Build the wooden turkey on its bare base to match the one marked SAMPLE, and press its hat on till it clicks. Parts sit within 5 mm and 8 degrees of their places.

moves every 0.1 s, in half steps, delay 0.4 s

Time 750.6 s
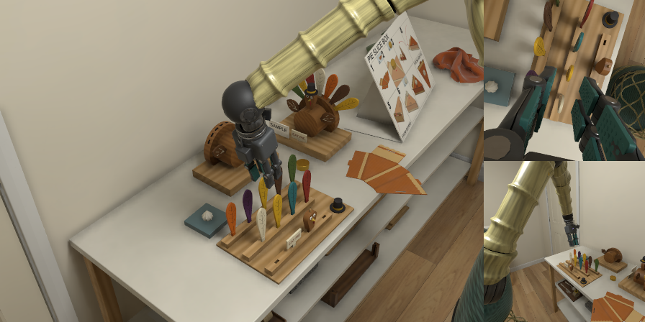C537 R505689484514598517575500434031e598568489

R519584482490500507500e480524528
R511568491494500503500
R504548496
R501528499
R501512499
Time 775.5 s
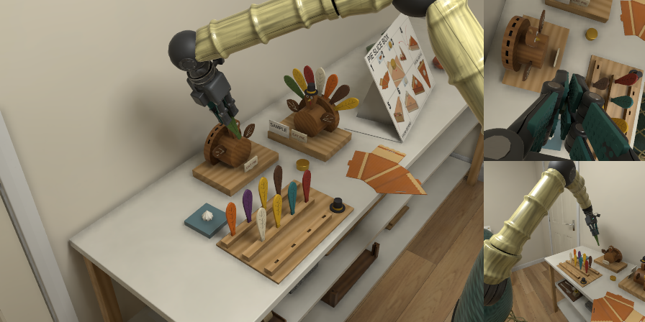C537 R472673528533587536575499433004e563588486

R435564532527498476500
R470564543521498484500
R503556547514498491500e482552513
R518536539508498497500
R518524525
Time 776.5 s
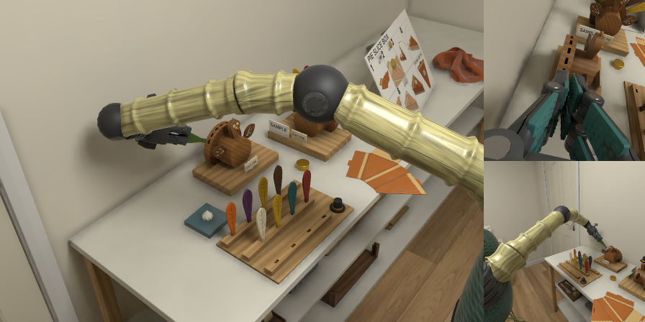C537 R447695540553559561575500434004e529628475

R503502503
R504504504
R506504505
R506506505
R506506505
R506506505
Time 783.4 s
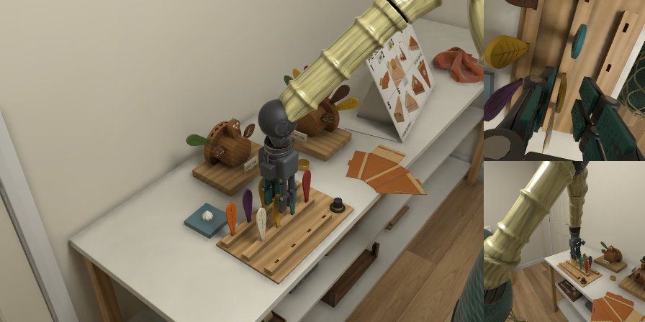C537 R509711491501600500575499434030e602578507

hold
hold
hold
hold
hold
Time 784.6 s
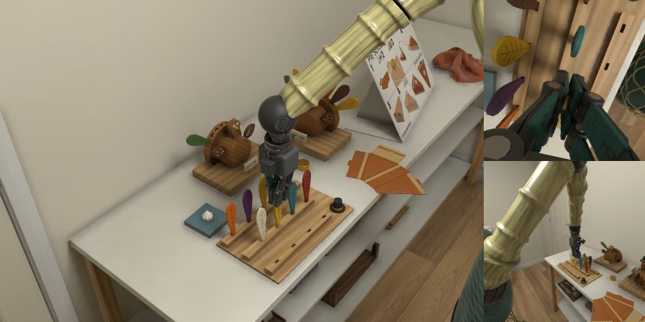C537 R509706491501600500575499434004e606576506

R452416534511500491500e471488470
R438430546514500488500e445496465
R430446552516500485500e424504464
R421462558518500484500e410514465
R416474564519500485500e398524465
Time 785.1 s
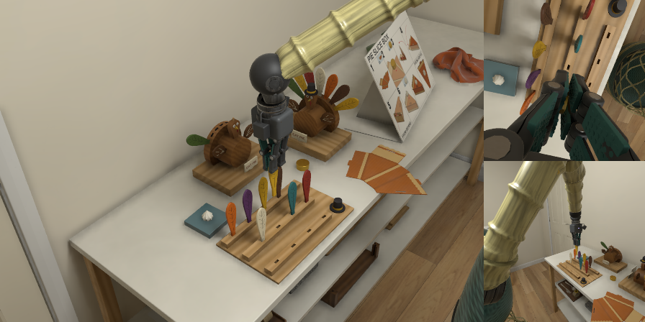C537 R504680496504600504575500434004e609571501

R416488567519500485500e396534468
R417496568519498485500e393542471
R417506568521498484500e390554474
R418514571521500484500e390564477
R420522574522500485500e392574478
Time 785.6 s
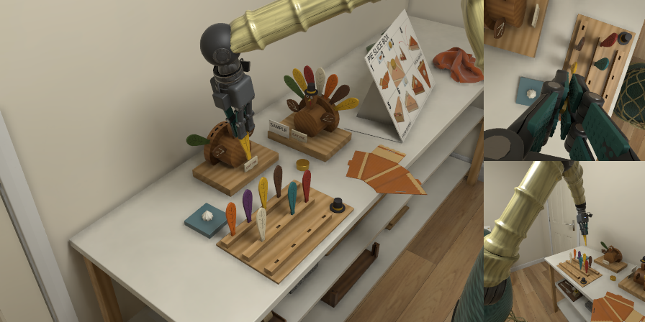C537 R484668511517597518575499434004e586577492

R426528573521498487500e399582482
R436540574519498485500e405590488
R445548574519498485500e415594494
R467554565515498490500
R489554553511498494500
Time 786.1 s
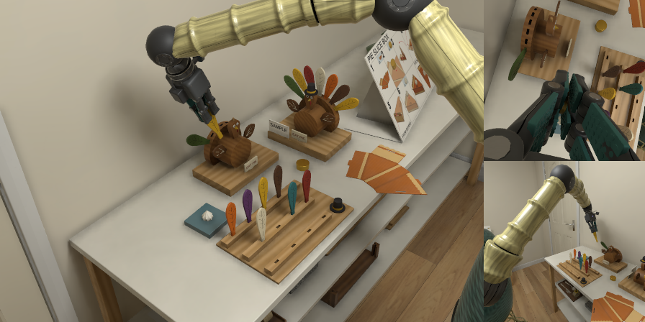C537 R463670530531589533575499434004e558595487

R504540537
R508528518504498498500
R506516508
hold
hold
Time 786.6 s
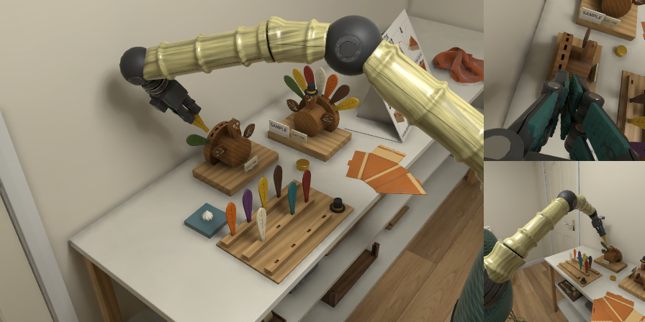C537 R453683547539581543575499434004e544612488

hold
R500500500
R503504503
R504508504
R504508504
R504508504
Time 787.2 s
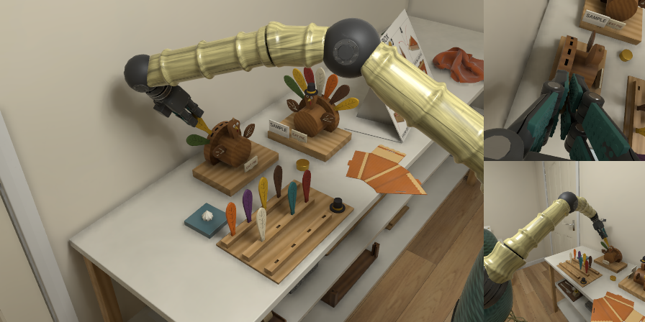C537 R454686548539581545576500435004e544612489

R504508504
R504508504
R506510505
R507512507
R506510505
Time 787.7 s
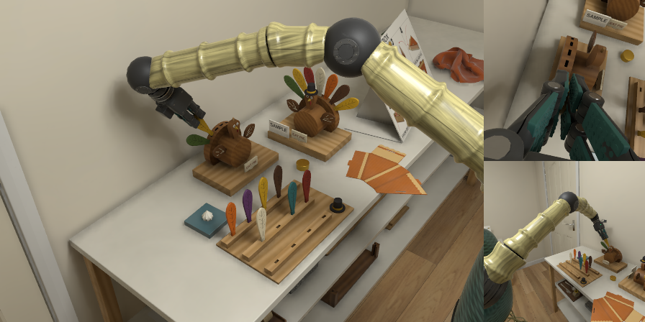C537 R455688550539581544576500435004e545612490

R504506504
R504506504
R504508507
R506510505
R504506504
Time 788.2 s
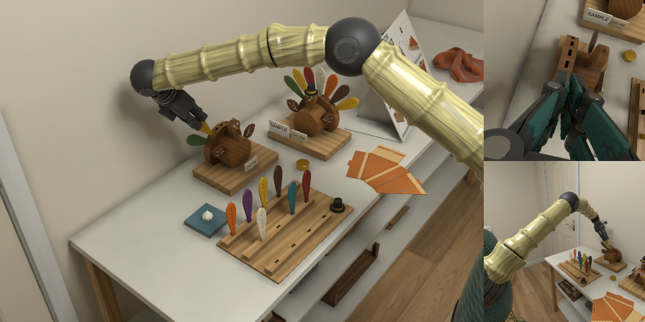C537 R457690551539581544576500435004e545612491

hold
hold
R501502501500502500510
hold
hold
hold
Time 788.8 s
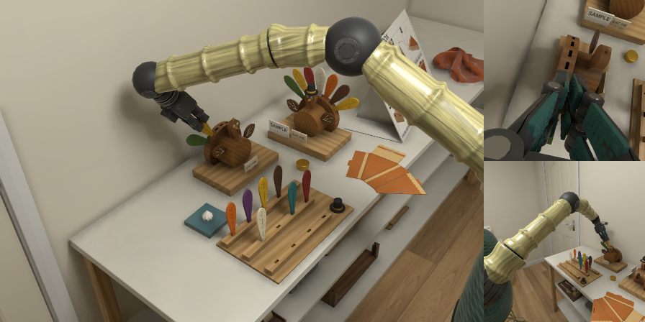C537 R457692552539581544576500435004e546612491

R497490494
R491478489
R482462478e494498489
R473446470e489500482
R476444464e494494478
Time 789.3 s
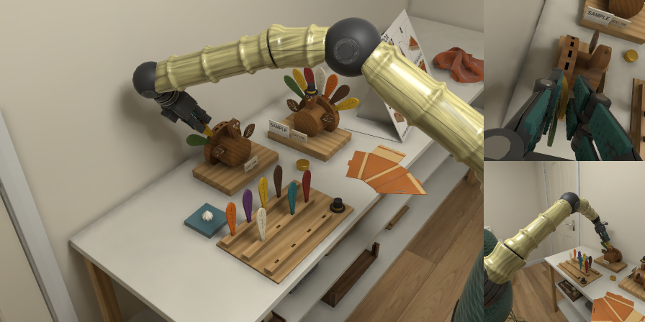C537 R458692552539581544575500434016e546612491

R489452465499500501500
R516466465493500504500
R547482462489500509500
R574494459486500512500
R589504457485500513500e603414530
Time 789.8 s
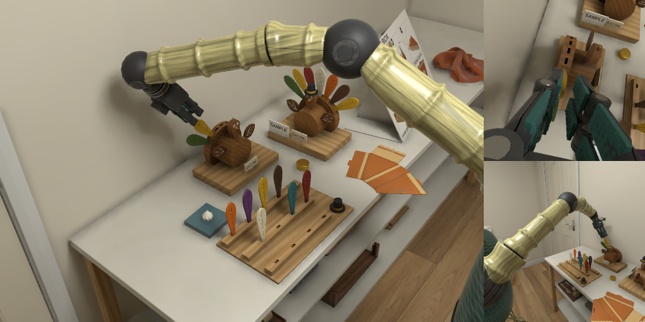C537 R452681545539581544575500434016e544610487

R596514458482500513500e610424540
R596520461482500513500e608436540
R596522464483502512515e605446537
R596522464483502512500e605458537
R598526465483502512500e606466539
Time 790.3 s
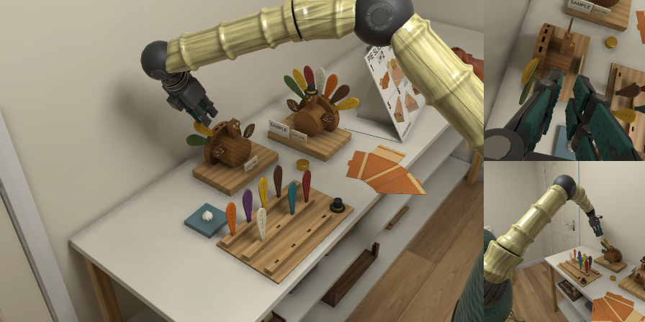C537 R469678535531588536576500434016e567589492

R598528468483500512500e605472540
R595528468483500512500e605478540
R596530467483502512500e605486540
R596534467483502512500e605494540
R594536470485500510500e602502540
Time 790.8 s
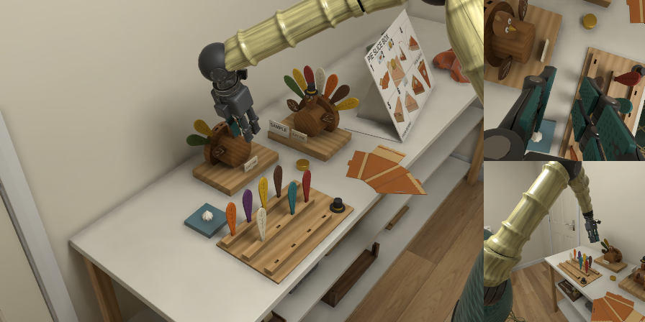C537 R495684525520595523575500434031e595578501

R584536474486500509500e592508536
R570534478486500509500e578512534
R550532481489500506500e555512526
R528528491494500503500e525510518
R508518497
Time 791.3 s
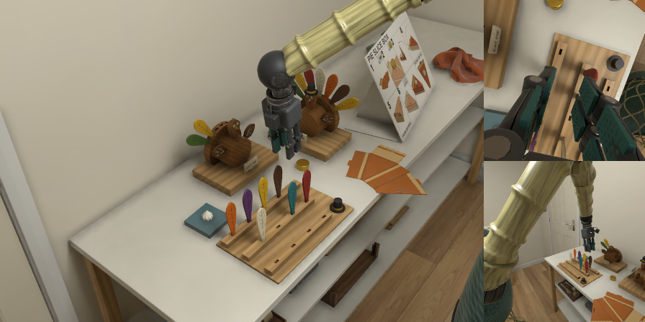C537 R520693517509599510575500434031e621576511

R501508499
hold
hold
R500500500
R500506500
